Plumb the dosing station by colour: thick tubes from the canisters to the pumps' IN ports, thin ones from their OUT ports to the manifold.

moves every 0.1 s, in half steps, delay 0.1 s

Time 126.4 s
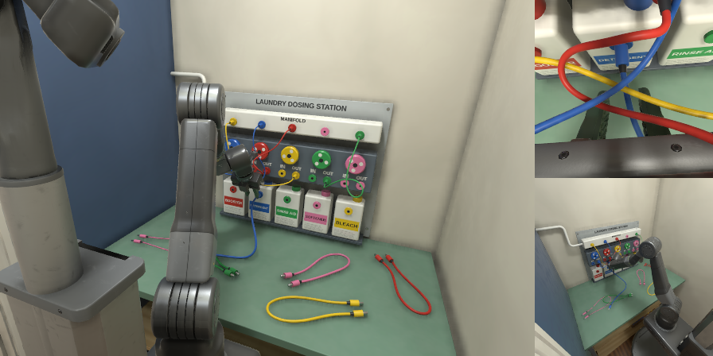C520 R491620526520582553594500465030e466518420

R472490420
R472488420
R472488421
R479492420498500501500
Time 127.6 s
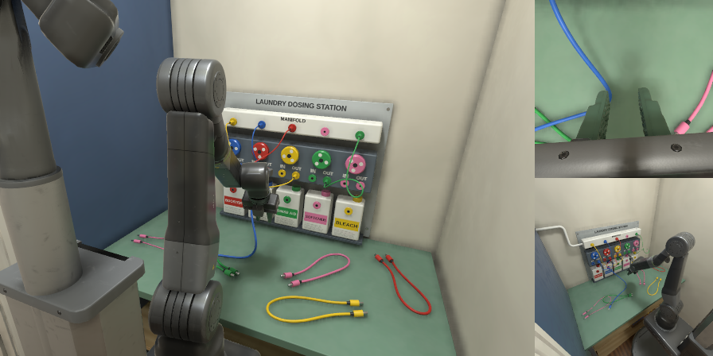C520 R511623479512586550597501475030e473509392

R615528459497492499500
R618528465500490500500
R621526467502486499500
R623524471503482498500
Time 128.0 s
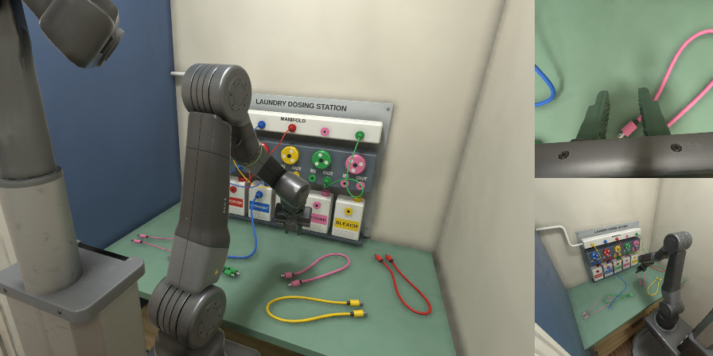C520 R536630471508586550598501482030e486512399

R623520475505480497500
R624516484508480498500
R623514491509478500500
R625514502506478499500
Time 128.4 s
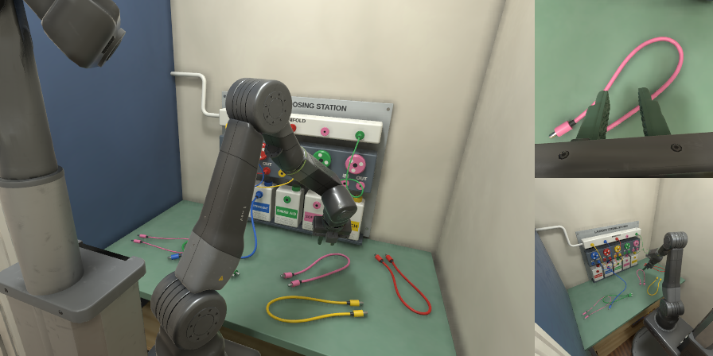C520 R563634466501583555600501497030e507520404

R624514513506478499500
R618516528504476500500
R616518536502478499500
R609520545502480499500
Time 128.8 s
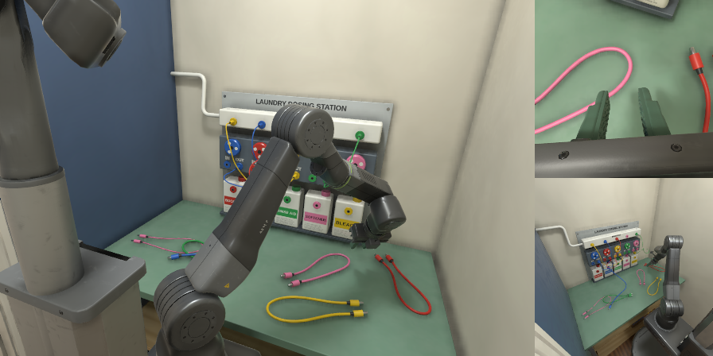C520 R591638470490581557599502515030e529535410

R601526547499480498500
R586542548499484498500
R565554546499488498500
R533552534
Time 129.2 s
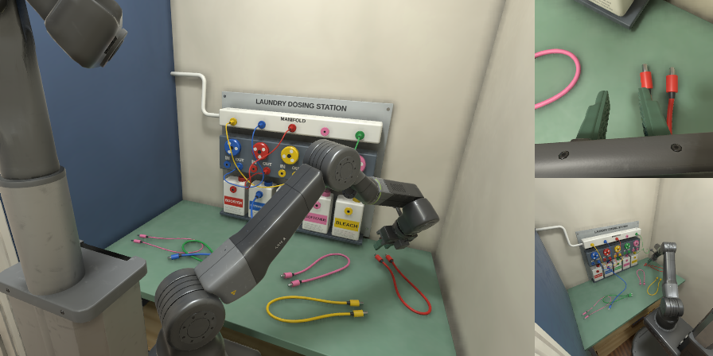C520 R612646480482582555596502529030e546557419

R505542522502498499500
R496522509
R497506502
hold
